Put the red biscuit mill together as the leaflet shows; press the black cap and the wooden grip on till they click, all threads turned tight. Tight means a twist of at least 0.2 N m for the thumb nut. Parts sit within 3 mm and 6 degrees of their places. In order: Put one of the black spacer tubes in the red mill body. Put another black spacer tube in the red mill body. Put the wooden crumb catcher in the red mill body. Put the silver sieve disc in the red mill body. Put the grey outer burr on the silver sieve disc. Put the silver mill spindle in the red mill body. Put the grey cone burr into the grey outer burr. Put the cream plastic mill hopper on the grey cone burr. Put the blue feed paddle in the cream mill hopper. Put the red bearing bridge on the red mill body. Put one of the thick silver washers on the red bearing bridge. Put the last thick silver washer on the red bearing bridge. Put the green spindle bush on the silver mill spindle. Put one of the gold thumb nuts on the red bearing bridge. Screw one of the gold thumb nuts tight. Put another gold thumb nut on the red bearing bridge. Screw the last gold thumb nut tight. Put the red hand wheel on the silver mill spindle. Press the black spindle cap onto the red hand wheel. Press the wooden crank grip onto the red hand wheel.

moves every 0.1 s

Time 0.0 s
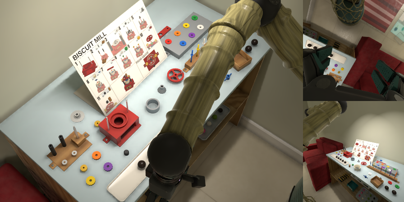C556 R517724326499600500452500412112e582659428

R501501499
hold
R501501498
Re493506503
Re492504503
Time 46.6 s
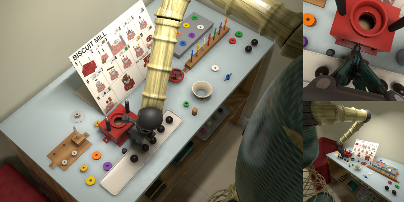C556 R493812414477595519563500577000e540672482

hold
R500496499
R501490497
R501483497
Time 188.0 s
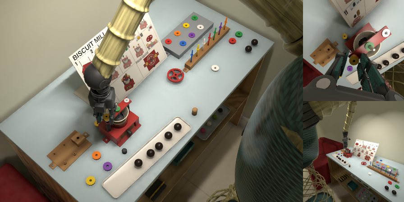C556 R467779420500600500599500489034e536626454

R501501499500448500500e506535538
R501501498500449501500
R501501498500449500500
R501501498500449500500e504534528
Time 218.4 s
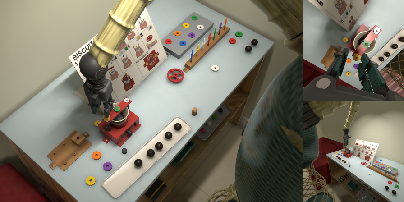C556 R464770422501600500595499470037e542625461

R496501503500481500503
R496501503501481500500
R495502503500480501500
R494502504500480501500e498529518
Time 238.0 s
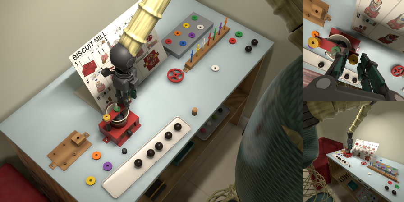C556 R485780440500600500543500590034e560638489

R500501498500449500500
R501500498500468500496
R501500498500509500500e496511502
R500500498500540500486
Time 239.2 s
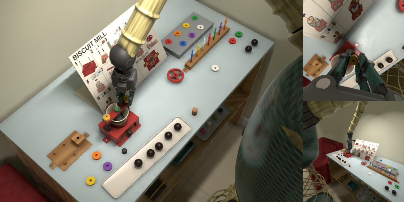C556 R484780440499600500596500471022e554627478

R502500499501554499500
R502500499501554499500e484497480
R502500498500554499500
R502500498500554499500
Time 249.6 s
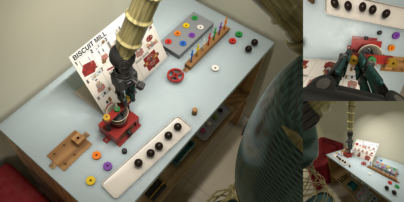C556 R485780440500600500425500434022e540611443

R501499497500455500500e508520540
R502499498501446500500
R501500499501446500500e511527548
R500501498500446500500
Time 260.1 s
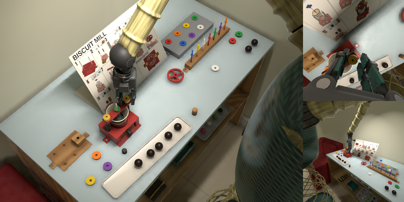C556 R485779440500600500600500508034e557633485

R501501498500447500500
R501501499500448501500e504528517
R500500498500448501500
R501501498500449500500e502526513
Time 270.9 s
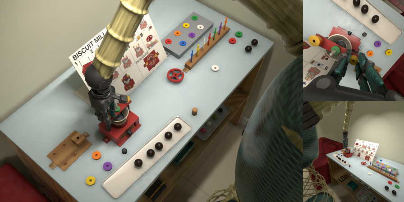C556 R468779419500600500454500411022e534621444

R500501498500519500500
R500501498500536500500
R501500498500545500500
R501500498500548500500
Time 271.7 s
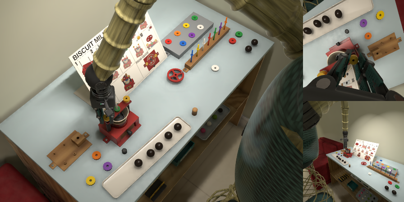C556 R467780420500600500400500492022e530615425

hold
hold
R501500498500502500512
hold
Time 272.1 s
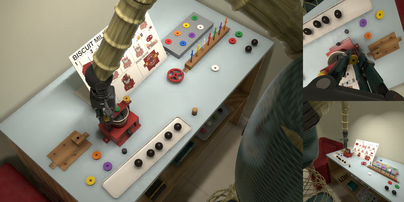C556 R468780420500600500400500493025e530615425

hold
hold
R500494499
R501483499
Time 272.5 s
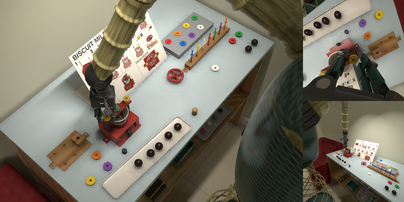C556 R467778419500600500400500495034e531614425

R506477504500500500507
R515479513500501500500
R524487524500502500519
R531496533500502500500e512502537
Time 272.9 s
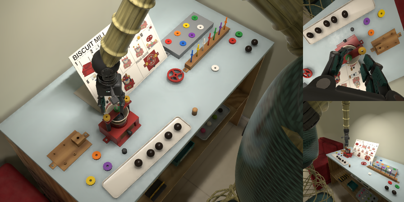C556 R473770425500600500400500496053e537606428

R534504537500502500513
R535508538500502499500
R535510537500502499512
R535512536500502500500
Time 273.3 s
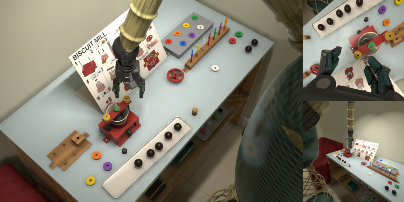C556 R488773442500600499400500499076e544605440

R535515536500502500512
R534518536501502500500e505520537
R533520535501503500512
R533520534
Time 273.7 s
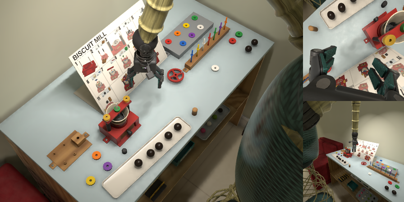C556 R504781460500600499400500503099e548608452

R533520534501502499506
R533521534501502499500
R533521535501502500500
R533521535500502500500
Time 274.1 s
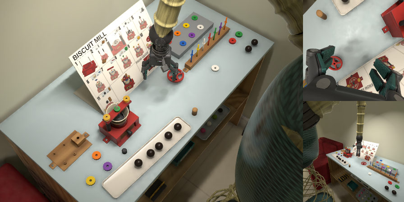C556 R518790476500600499400500506103e552614464

R532521534500502500500e515527540
R532521533501502500500e514528537
R529520529501502500500e512528533
R524519524501502500500e510527529
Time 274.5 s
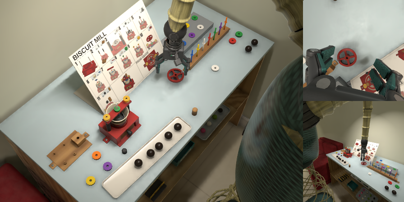C556 R531799490500600499400500509103e559621478

R517518517
R508517508
R503513502
hold
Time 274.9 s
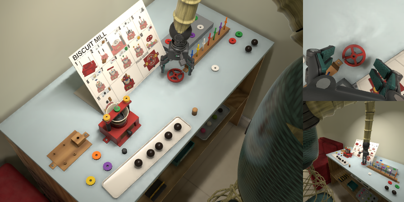C556 R535805495499600499400500510103e559627482

R498501497
hold
hold
hold
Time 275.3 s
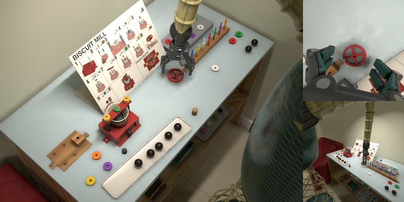C556 R536805495500600499400500509103e556628480

hold
R494501496
R492501496
R493500496
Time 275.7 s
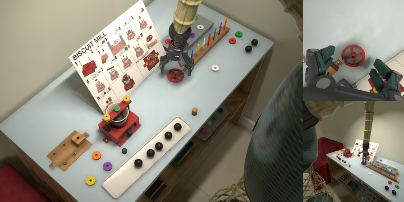C556 R534805494500600500400500509103e554629479

hold
hold
hold
hold
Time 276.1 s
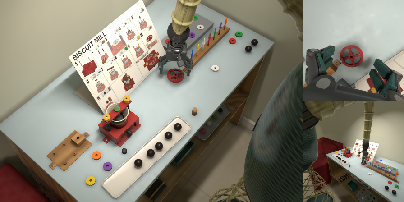C556 R533805494500600500400500509103e553629478

hold
hold
hold
hold
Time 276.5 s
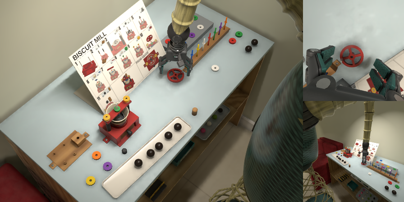C556 R534805494500600500400500509103e553629478

hold
R501500499
R503500500
hold
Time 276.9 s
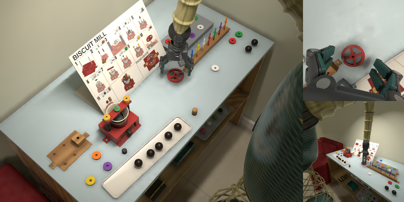C556 R535805494500600500400500509103e554628478

R500500499
hold
hold
hold
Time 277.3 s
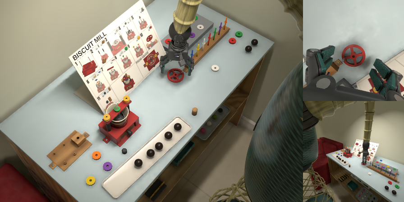C556 R535805495500600500400500509103e554629478

hold
hold
hold
hold
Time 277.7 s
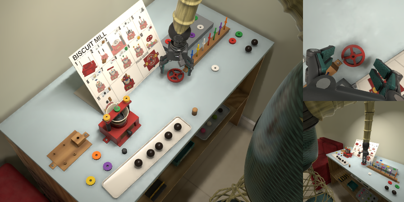C556 R535805494500600500400500509103e554628478

R500507499500500500489
R501515499500499500500
R500520498
R499519498
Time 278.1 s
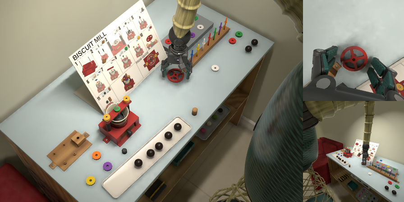C556 R535812494500600499400500509092e551633479

R499511499
hold
hold
hold
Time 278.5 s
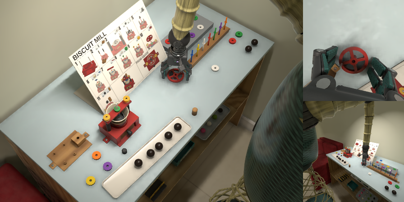C556 R535813494500600500400500509092e550636479

R500500498500500500460
R500500498500500500460
R499500498500500500460
R499500499500500500490
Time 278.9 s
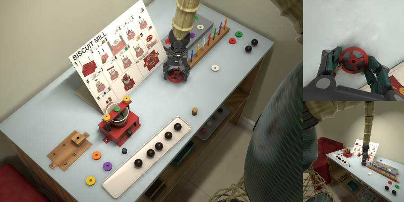C556 R535813494500600499400500509074e550636479

R499498499500500500490
R500488498500499500490
R499475497
R496463494
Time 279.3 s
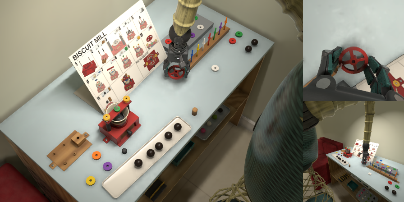C556 R535808495500600500400500508074e552631479

R492457490
R486464484500497499500e530476511
R480474478500495499500e522485510
R474480474500495500500e515490506
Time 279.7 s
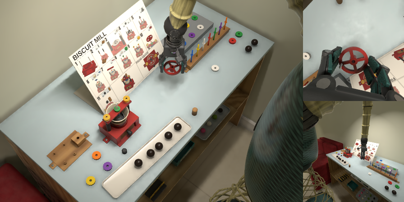C556 R529792487500600500400500503074e555618472

R470480470500495500500e512490503
R468478465500493500500e511489502
R466477462500493500500
R465477462500493500500
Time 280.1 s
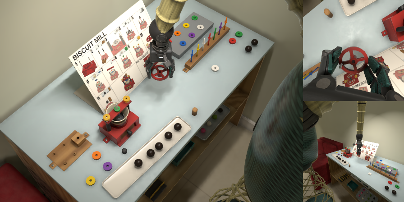C556 R515782472500600501400500494074e551611461

R465477462499493500500
R465476462499493500500
R466476462499493501500e512491504
R467478461500492501500e509494504
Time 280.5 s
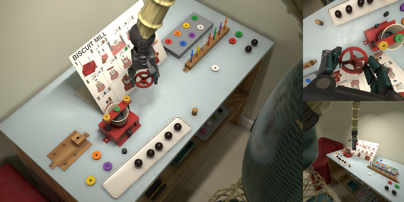C556 R499772456501600500401501483074e549606451

R468480461500492501500
R468483461499493500500
R469484462499493501500
R472486463499492501500
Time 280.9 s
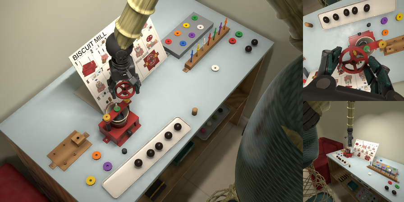C556 R482766438501600500404501471074e547603443

R476490466499492501500e487514500
R487499477499495501500e484521504
R493509488500498501500e484523507
R495510494
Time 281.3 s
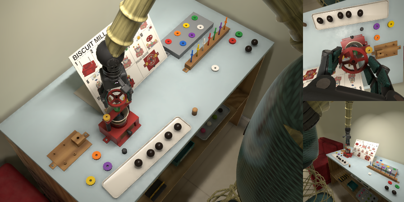C556 R477767430500600500406500465074e543605439

R497506496
hold
hold
hold
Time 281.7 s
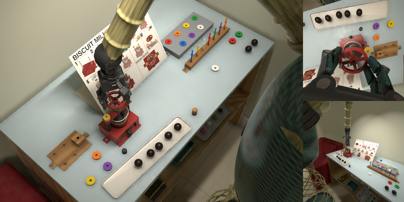C556 R476767430501600500406501465074e542605438

R502499499
R501500498
R501500498
hold
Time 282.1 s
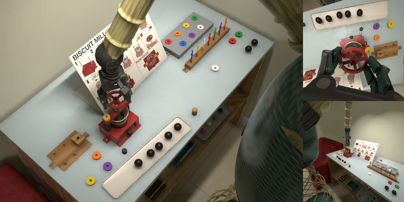C556 R476767430501600500406501465074e543605438

hold
hold
hold
hold
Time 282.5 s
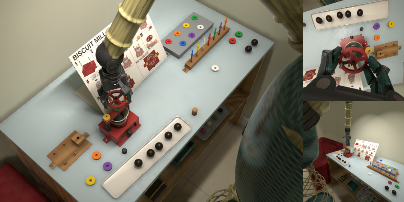C556 R477767430500600500406500466074e543605439

hold
hold
R500500498
R499501497
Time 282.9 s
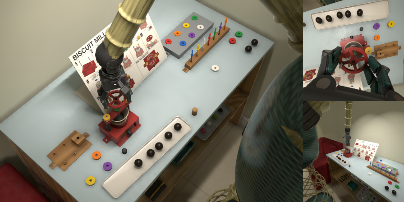C556 R476767430500600500406500466074e543605438

hold
hold
hold
hold
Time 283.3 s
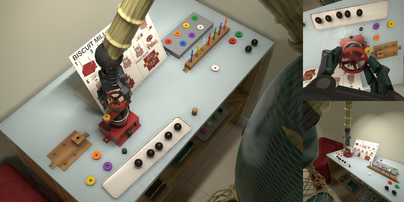C556 R476767430501600500406501466074e542605438

R501503499
R500507500
R500510500
R500511499
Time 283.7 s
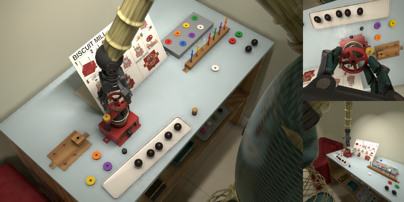C556 R476771430501600500406501466074e541607438

R500514498500500501500
R501516498
R501511498
hold
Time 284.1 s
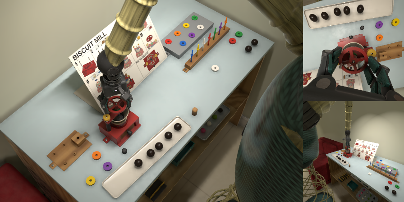C556 R476776430500600500406500466074e538611438

hold
hold
R500505499
R500510499
